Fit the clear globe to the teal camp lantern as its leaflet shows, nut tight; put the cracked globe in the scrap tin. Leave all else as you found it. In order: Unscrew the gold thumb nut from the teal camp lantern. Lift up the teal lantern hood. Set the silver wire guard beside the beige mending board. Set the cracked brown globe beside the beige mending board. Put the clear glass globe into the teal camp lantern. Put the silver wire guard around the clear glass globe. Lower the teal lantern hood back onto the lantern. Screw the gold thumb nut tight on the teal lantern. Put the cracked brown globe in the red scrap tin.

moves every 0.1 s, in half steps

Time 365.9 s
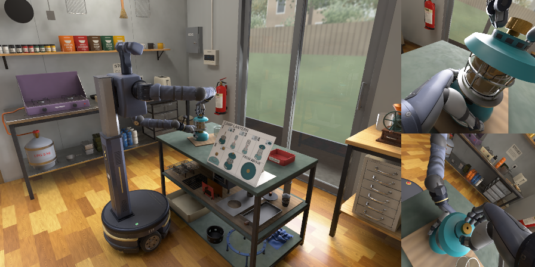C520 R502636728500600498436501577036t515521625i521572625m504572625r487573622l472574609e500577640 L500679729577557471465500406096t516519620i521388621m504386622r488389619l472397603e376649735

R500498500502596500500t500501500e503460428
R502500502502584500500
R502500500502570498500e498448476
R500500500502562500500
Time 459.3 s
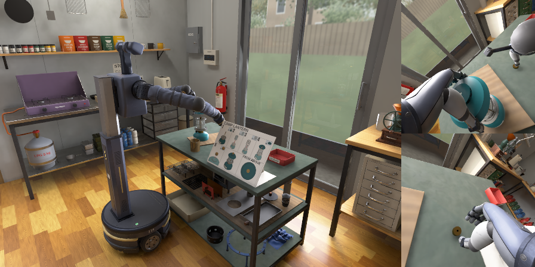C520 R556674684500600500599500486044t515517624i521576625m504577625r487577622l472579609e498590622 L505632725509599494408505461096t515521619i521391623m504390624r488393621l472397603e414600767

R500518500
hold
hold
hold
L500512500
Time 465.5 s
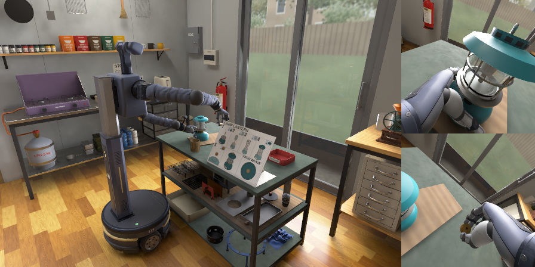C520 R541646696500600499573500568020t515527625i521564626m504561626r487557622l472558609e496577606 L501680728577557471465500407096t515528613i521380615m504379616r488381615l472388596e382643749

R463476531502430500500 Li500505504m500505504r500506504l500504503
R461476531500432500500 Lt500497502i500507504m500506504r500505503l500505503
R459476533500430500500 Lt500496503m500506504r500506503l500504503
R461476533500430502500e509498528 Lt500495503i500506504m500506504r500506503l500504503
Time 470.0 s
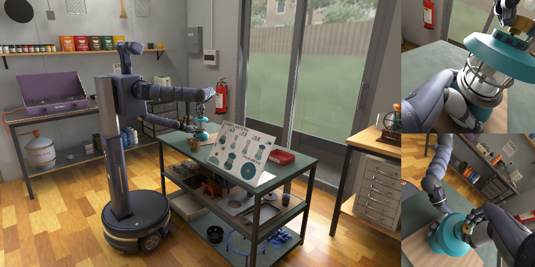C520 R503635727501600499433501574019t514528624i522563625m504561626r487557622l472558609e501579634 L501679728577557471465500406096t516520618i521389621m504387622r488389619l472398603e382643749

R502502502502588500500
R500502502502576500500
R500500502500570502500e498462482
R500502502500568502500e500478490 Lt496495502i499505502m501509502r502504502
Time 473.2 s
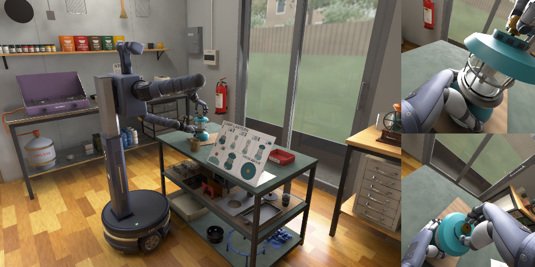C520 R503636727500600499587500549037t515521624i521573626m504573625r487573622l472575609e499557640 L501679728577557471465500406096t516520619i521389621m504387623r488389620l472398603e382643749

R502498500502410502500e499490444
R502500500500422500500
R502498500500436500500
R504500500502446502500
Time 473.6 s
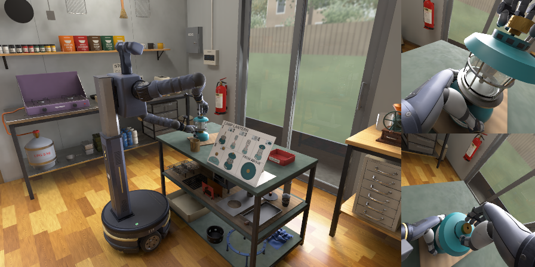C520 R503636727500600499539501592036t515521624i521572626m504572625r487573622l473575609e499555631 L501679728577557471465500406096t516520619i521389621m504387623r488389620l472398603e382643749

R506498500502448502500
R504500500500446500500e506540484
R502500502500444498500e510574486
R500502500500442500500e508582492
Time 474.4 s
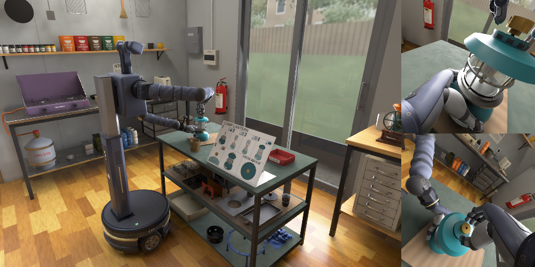C520 R503635727500600499442501581036t515521624i521572626m504572625r487573622l473575609e501578634 L501679728577557471465500406096t516520619i521389621m504387623r488389620l472398603e382642749

R500500502500394500500t500502500i500498500m500499500r500498500l500499500
R498500502500392500500t500506500i500494500m500495500r500494500l500495500e484502616
R498500502500392500500
R500498502500424498500t500505500i500494500m500495500r500494500l500495500
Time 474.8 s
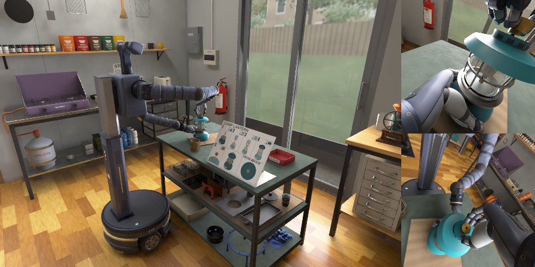C520 R503636728499600501401499514028t515525625i521568626m504569625r487568622l472571609e497580657 L501679728577557471465500406096t516520619i521389621m504387623r488389620l472398603e382643749

R500498502498468498500t500500499i500494500m500495500r500494500l500495500
R502498498t500500499i500494500m500495500r500494500l500495500
Ri500499500m500495500r500494500l500495500
Rt500499500m500495500r500494500l500495500
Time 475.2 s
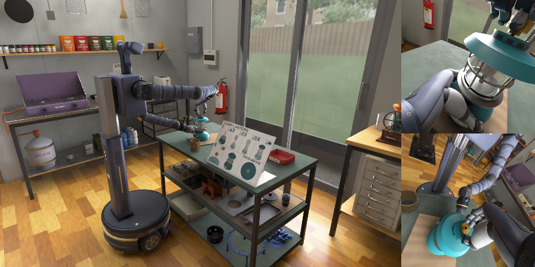C520 R503635728499600500400499500024t515524624i521564626m504563625r487561622l472565609e495580662 L501679728577557471465500406096t516520619i521389621m504387623r488389620l472398603e382643749

Rm500495500r500494500l500495500
Rm500495500r500494500l500495500
Rm500495500r500494499l500495500
Rt501506499i500495498m501499499r500500499l500497500
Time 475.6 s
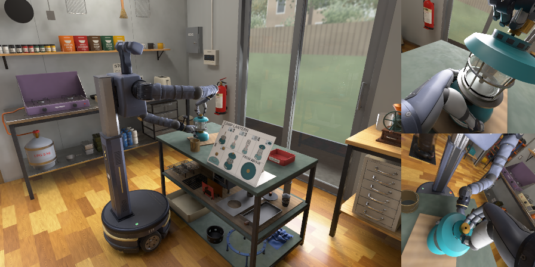C520 R503635728500600500400500500023t515524624i521565626m503559626r487555622l472560609e495580662 L501679728577557471465500406096t516520619i521389621m504387623r488389620l472398603e382643749

R504502498t501512498i500492498m501498498
Rt502518496i500489497m501497498
Rt501515496m500495498
Rt502515496i499487496m500493497r500499500l500499500
Ri499486496
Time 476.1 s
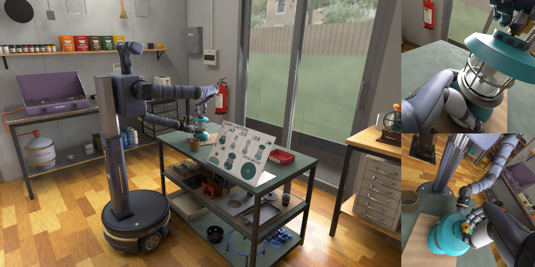C520 R503635728500600500400500501018t515528624i521565626m504559625r487555621l472557609e495580662 L501679728577557471465500406096t516520619i521389621m504387623r488389620l472398603e382643749

R502500498500514500500
R502500498500554500500m501494498e519496442
R504500496500590500500
R504500494500606500500
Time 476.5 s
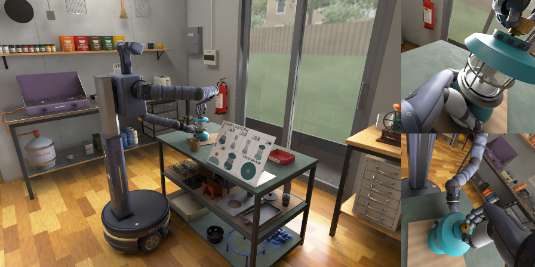C520 R503635728500600499411501546018t515528624i521564626m504558625r487554621l472557609e499580651 L501679728577557471465500406096t516520619i521389621m504387623r488389620l472398603e382643749

R502500494500608500500e514492386
R500500496502604500500
R500500498502598500500e503464424
R500500498502584500500
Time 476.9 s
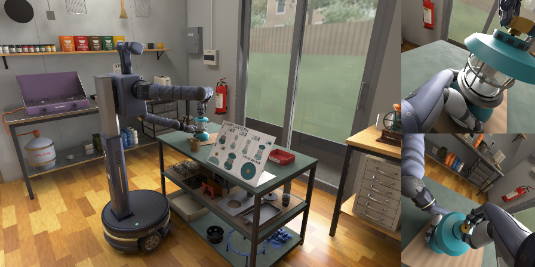C520 R504635727500600499466501594018t515528624i521564626m504558625r487554621l472557609e501575630 L501679728577557471464500407096t516520619i521389621m504387623r488389620l472398603e382643749

R498500498502572500500
R498500498500568500500e498460482
R498500498500566500500e498452496
R496500498502564500500
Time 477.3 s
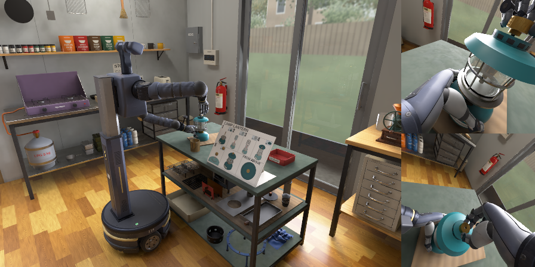C520 R504635727500600499516501599018t514528624i521564626m504558625r487554621l472557609e500567626 L501679728577557471464500407096t516520619i521389621m504387623r488389620l472398603e382643749

R496500500502562500500
R496502500500564502500t504516496m500495498
R496500502500576500500e501498534
R496500502500586500500 Le504498502
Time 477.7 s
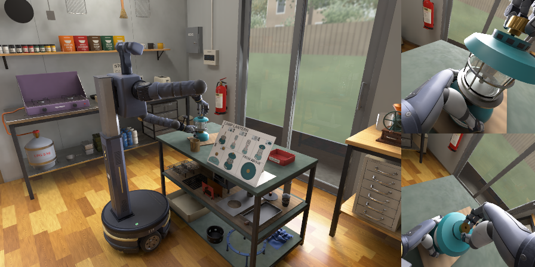C520 R504636726500600500564500576018t515528624i521563626m504558625r487554621l472557609e500565629 L501679728577557471464500407096t516520619i521389621m504387623r488389620l472398603e382643749

R496500502500596500500
R496500504500604500500
R496500504500608498500
R496500504500608498500e484510602
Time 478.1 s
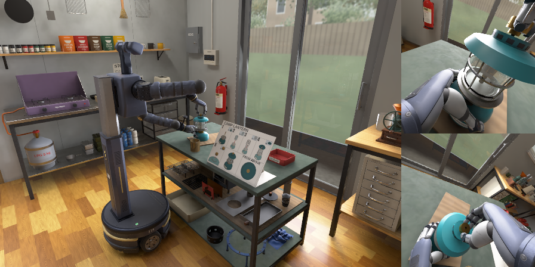C520 R504636726500600501600500509018t514527624i521563626m504557625r487554621l472557609e500567645 L501679728577557471464500407096t516520619i521389621m504387623r488389620l472398603e382643750

R496500506498608500500
R498500506498608500500t505517495i499488496m500497498e474510592
R498502506498610500500e466480589
R498502504500608500500e460458589
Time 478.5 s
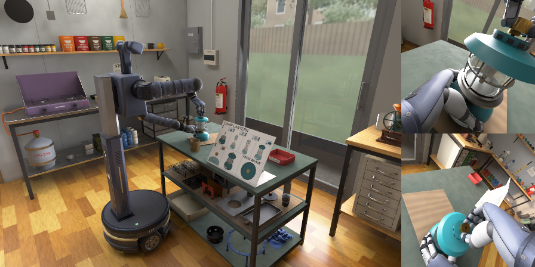C520 R503636726499600500581501441018t514528624i521563626m504558625r487554621l472557609e494567665 L501679728577557471465500407096t516520619i521389621m504387623r488389620l472398603e382642749

R500498506500576498500e469468559
R502498506500532498500t505514496i499488496m501496499
R502500502500508500500t502506499i500494499m500498500
R502500502t500499500i500499500m500500499
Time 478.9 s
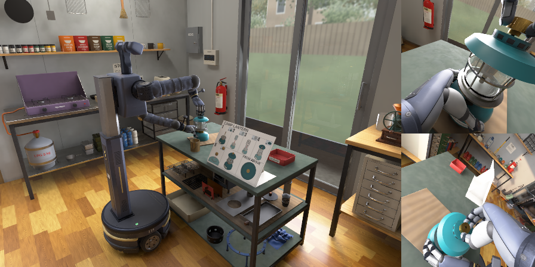C520 R503635726500600500556500417019t514527624i521565626m503559626r487554621l472557609e491563672 L501679728577557471465500406096t516520619i521389621m504387623r488389620l472398603e382643749

Rt500498500i500501500m500501499r500502500l500502500
R502500504500498500500t500497500i500503500m500503500r500504500l500504500
R502500504500466500500t500496500i500504500m500504500r500505500l500505500
R502500502502424500500t500493500i500508499m500513500r500510500l500513500e515470462 Lt494494501i500503501r500506502
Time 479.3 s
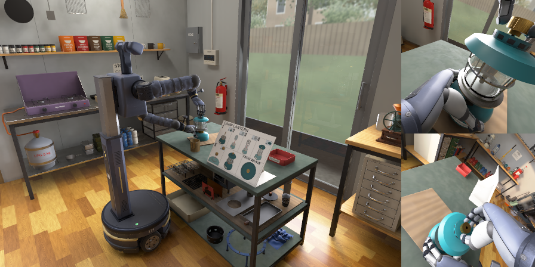C520 R503636727500600500571500429027t514524624i521568626m503563625r487558621l472561609e491562671 L501679728577557471465500406096t516520619i521389621m504387623r488390620l472398603e382643749

R502500500502400500500t501496500i500506499m501513499r500515500l500512500
R500498498500394500500i500503499m501511499r500512500l500510500e523468428
R500500498500392500500m501502500r500508500l500506500
R500500500500392500500t500501500e520478416
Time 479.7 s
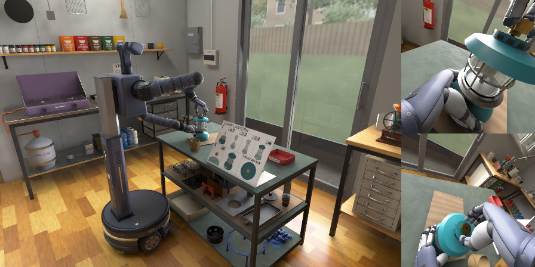C520 R503636727500600500600500503038t515520624i521573625m504574625r487572621l472574609e496556656 L501679728577557471465500406096t516520619i522389621m504387623r488390620l472398603e382643749

R500500500500392500500
R500498500500392500500e514494408
R502500498500396500500m500499500
R502500500502400502500e501490434
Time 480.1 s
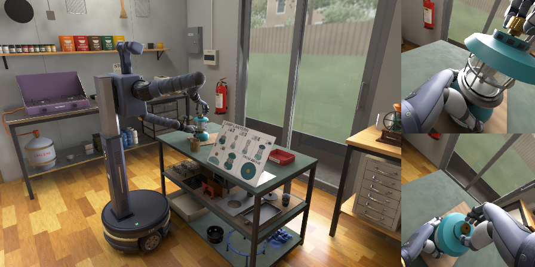C520 R503636727500600499567501574036t515521624i521573625m504573625r487573621l472575609e499554638 L501679728577557471465500406096t516520619i522389621m504387623r488390620l472398603e382642749

R502502500502414502500e495476464
R502498502502436502500
R502498502500448502500
R504500500500452500500
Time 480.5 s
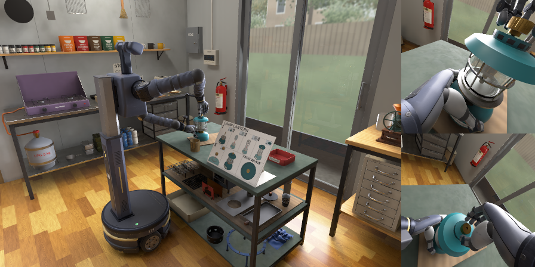C520 R503635727500600499524501597036t515521624i521573625m504572625r487573621l472575609e498549633 L501679728577557471465500406096t516520619i522389621m504387623r488390620l472398603e382643749

R504500500502454500500e508538480
R502500500500450500500e515574472
R502500500500444500500e512584476
R502500500500442500500e508580490
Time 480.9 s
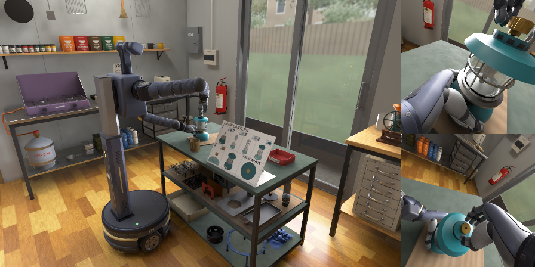C520 R504635727500600500485500599036t515521624i521573625m504572625r487573621l472575609e500562629 L501679728577557471465500406096t516520619i522389621m504387623r488390620l472398603e382643749

R500500500500436500500e504582506 Le500498500
R500500500500422500500e501580532
R500502500500408500500
R498502502502398500500
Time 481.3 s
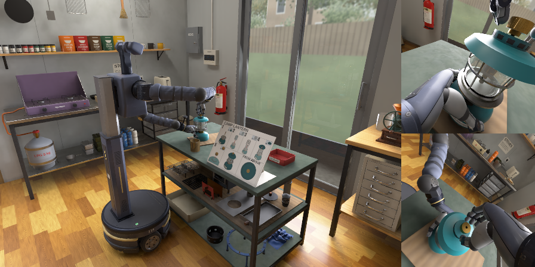C520 R504635727500600500430500572036t515521624i521573625m504572625r487573621l472575609e501578635 L501679728577557471465500406096t516520619i522389621m504387623r488390620l472398603e382643750

R498500504500392500500t500503500i500497500m500497500r500497500l500496500
R498500502500392498500t500504500i500496500m500496500r500496500
R498500502500400498500i500496500m500496500r500496500l501495500e476492614
R500498502498436498500t500503500i500496500m500496500r500496500l501495500
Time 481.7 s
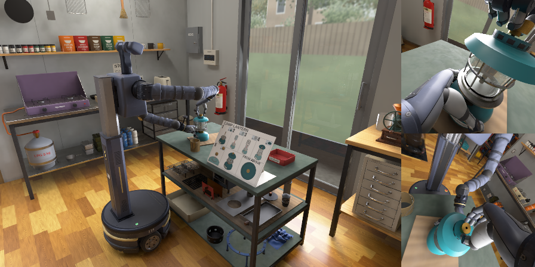C520 R503636727499600501401499511029t515525624i521569625m504569625r487569621l472571609e497580658 L501679728577557471465500406096t516520619i522389621m504387623r488390620l472398603e382642749

Rt500503500i500496500m500496500r500496500l500495500
R502498498498496498500t500503500i500496500m500496500r500496500l500495500
R502500498t500499500i500496500m500496500r500496500l500495500
Ri500496500m500496500r500496500l500494500
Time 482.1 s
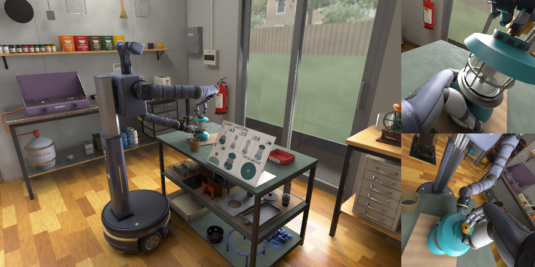C520 R503635727499600500400499500023t515526624i521565625m504563625r487564621l473564609e495579662 L501679728577557471465500406096t516520619i522389621m504387623r488390620l472398603e382642749

Ri500501500m500496500r500496500l500494500
R502500500500508500500m500496500r500496500l500494500
R504502498500546500500m500496500r500496500l500494500
R504502496500586498500t500504500i499497500m500500499l500501500e526500402
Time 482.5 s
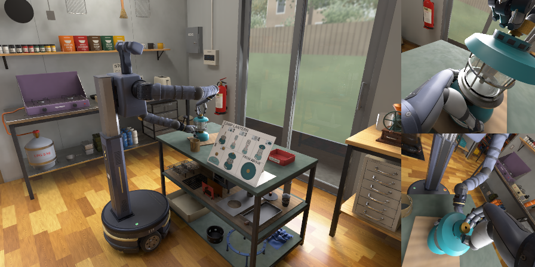C520 R503636728500600500403500524023t515525624i521567625m504560626r487559621l472556610e497580657 L501679728577557471465500407096t516520619i522389621m504387623r488390620l472398603e382642749

R502500494500606500500t501510498i499493499m500499499
R502498496502608500500t501516496i499489497m500497498
R502500498502604500500t502515496m500495498e508484400
R502498500502598500500t502515496i500488497m500493498r500498500l500499500e504462420
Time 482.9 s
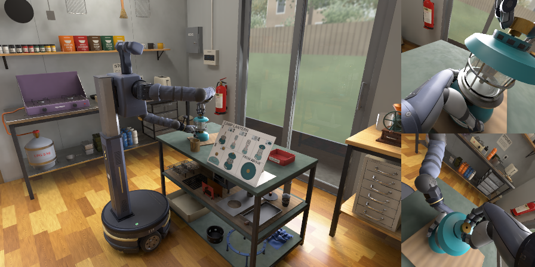C520 R504636727501600499440501580019t514529624i521565625m504562625r487558621l472560610e501578635 L501679728577557471465500406096t516520619i522389621m504387623r488390620l472398603e382642749

R502498500502586500500i500489497
R500498498502574500500 Li498503501m501508502r502506502
R500498498502566500500t502515496e498460480
R500500500500564500500
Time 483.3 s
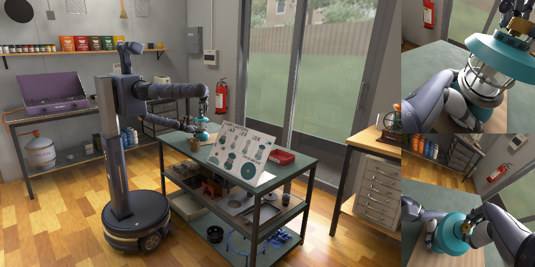C520 R504636727500600499501501600019t514529624i522565626m504561626r487556621l472558610e501569626 L501679728577557471465500406096t516520619i521389621m505387623r489390620l472398603e382642749

R498500500500564500500e500494496
R498500500500566500500
R500500498502568500500
R498498500500578500500
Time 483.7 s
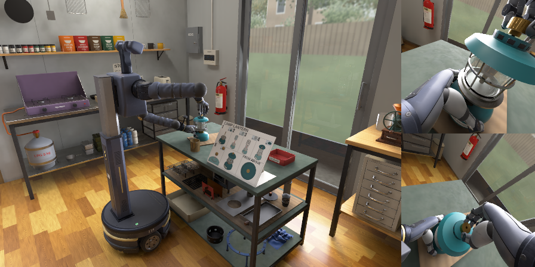C520 R504636726500600500549500587019t514529624i522564626m504561626r487556621l472558610e501569626 L501679728577557471465500406096t516520619i521389621m505387623r489390620l472398603e382642749

R498498500500590500500e503508546
R500500502500598500500
R500498502500604500500e498506588
R498498502500608500500
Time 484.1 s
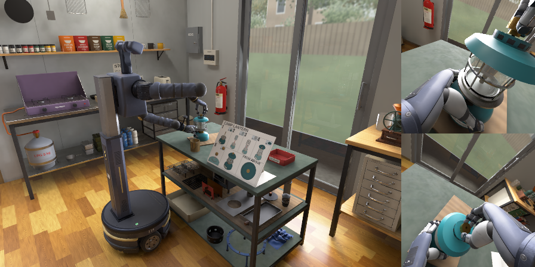C520 R504636726500600501595500530019t514528624i522564626m504561626r487556621l472558610e501571639 L501679728577557471465500407096t516520619i521389621m505387623r489390620l472398603e382642749

R498498502498610500500t504516495e486510600
R498498502498610500500
R498500502498610500500e474496598
R498500502498610502500e468464593 Li500503501r500506502e502500500
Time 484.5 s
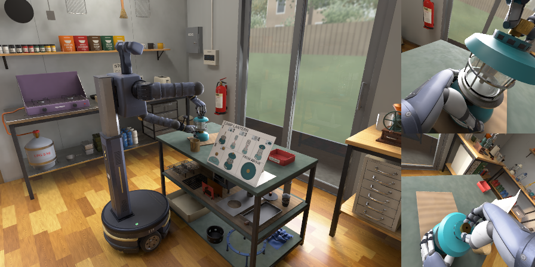C520 R503636726500600501587500450019t514528624i522564626m504561626r487556621l472558610e497573659 L501679728577557471465499406096t516520619i521389621m505387623r489390620l472398603e382642749

R498498502498608502500e462448589
R498498502498576500500e471462559
R500496502498532500500t504514496i499491497
Rt502506499i499496499m500497499
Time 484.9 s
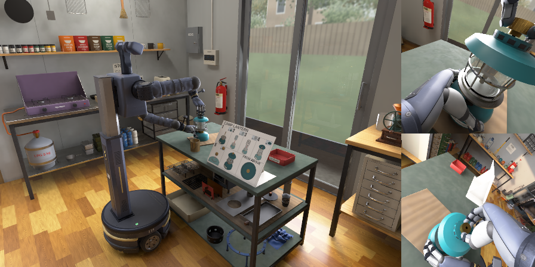C520 R503636726501600500557499418019t514528624i521564626m504561626r487556621l472558610e491565671 L501679728577557470464499407096t516520619i522389621m505387623r489390620l472398603e382642750

R500498500t500499500i501500500m500500499e498494502
R500498502t500498500i500502500m500502500r500502500l500502500e498490500
R500498502500498502500t500498500i500503500m500503500r500504500l500504500e498490502
R500500502500468502500t500497500i500504500m500504500r500505500l500505500e502476490
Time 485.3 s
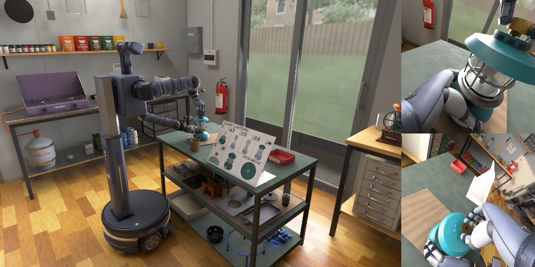C520 R503636727500600500560500420024t514526624i521567626m503564626r487559621l472561610e491564672 L501679728577557471465499407096t516520619i522389621m505387623r489390620l472398603e382642750

R500500500500424500500t501494500i500506500m500511500r500513500l501510500
R500500498500400500500t501496500m501511499l500510500
R500500496500394502500m501507499r500510500l500510500
R500500498500392502500m500501500
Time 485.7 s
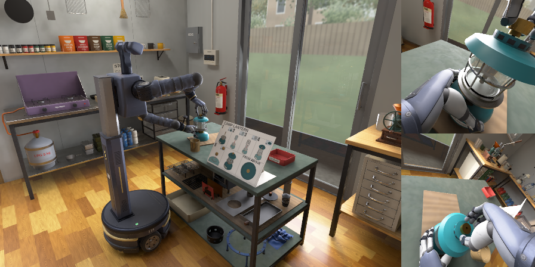C520 R504636727500600500598500482037t515521624i521572626m504574625r487572621l472573610e495558661 L501679728577557471465499407096t516520619i522389621m505387623r489390620l472398603e382642750

R500500500500392500500m500498500e522484412
R500500500502392500500
R500500498502394500500m500499500e512494408
R502500498500400500500
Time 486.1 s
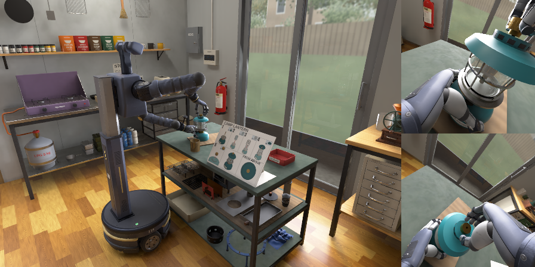C520 R503636727500600499581500559036t515521624i521572626m504573625r487573621l472574610e499555641 L501679728577557471465500406096t516520619i522389621m505387623r489390620l472398603e382642750

R502500500500408500500
R502500502502418502500e499490456
R502500500502432502500
R504498500502444502500
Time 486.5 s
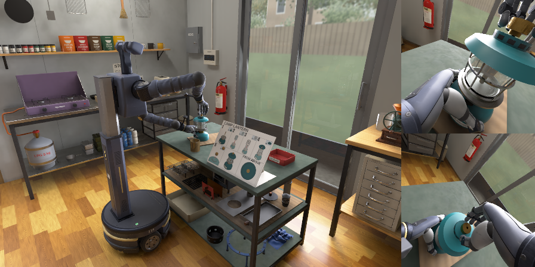C520 R503636726500600500534500594036t515521624i521572626m504572625r487573621l472574610e499553631 L501679728577557471465499407096t516520619i522389621m505387623r489390620l472398603e382642750

R504500500500450502500
R504500502500450500500e504524490
R502500502500446500500e510562484
R502500500500444500500e510578486
